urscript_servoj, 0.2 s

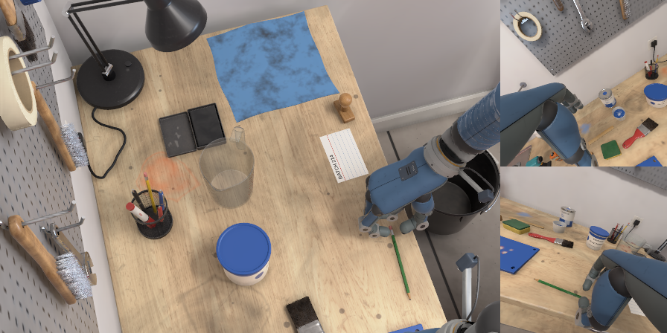R joints 129 -2 -21 129 -37 45 44, 574 -350 22, 3 21 -98, 99 -14 0, 7, tips 30 52 176, 32 99 178, 11 70 120, -18 65 106. L joints 133 13 59 83 100 61 -114, 773 11 383, 0 0 -100, -100 0 0, 154, tips 26 17 196, 37 -167 199, 7 -168 200, -22 -169 194. Torso joints 332. Camera 977 220 1713, -7 -43 -90, -97 25 -4
servoj([2.2592, -0.0391, -0.3588, 2.2542, -0.6501, 0.7880, 0.7649]) # right
rq_move(243) # right
set_thumb([0.030, 0.052, 0.176]) # right
set_index([0.032, 0.099, 0.178]) # right
set_middle([0.011, 0.070, 0.120]) # right
set_ring([-0.018, 0.065, 0.106]) # right
servoj([2.3153, 0.2182, 1.0220, 1.4418, 1.7480, 1.0632, -1.9901]) # left
rq_move(0) # left
set_thumb([0.026, 0.017, 0.196]) # left
set_index([0.037, -0.167, 0.199]) # left
set_middle([0.007, -0.168, 0.200]) # left
set_ring([-0.022, -0.169, 0.194]) # left
set_torso([0.332])

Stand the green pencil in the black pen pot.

servoj([2.2493, -0.0394, -0.3575, 2.2495, -0.6445, 0.7922, 0.7618]) # right
rq_move(244) # right
set_ring([-0.018, 0.065, 0.107]) # right
